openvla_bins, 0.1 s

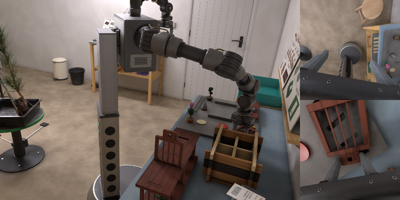R 484 190 1339, -4 91 40, 67 32 -67, 50. L 108 -468 1843, -4 92 40, 72 31 -63, 110. Base. Camera 732, 4 -91 -40

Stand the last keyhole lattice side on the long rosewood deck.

124 127 129 127 140 133 92 128 128 128 128 128 128 255 128 128 128
